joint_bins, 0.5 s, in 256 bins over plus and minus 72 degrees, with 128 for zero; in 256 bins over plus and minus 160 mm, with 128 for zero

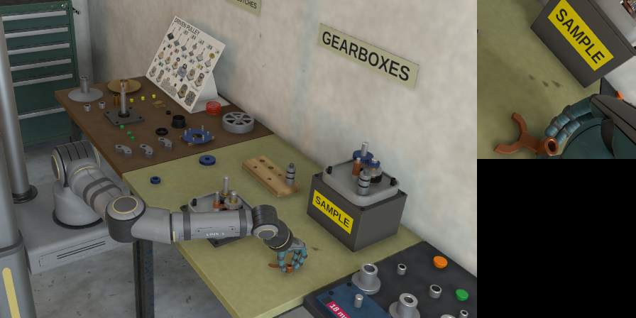R joints 90 94 95 64 -79 60 -31, 461 -417 18, 0 0 -100, 100 0 0, 21, tips 13 23 104, 20 56 105, 5 56 105. Torso joints 538. Base. Camera -259 -1198 947, 49 71 -51, 84 -54 6

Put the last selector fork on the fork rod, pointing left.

128 128 128 128 128 128 128 45 128 127 128 128 127 128 128 124 128 128 128 128 128
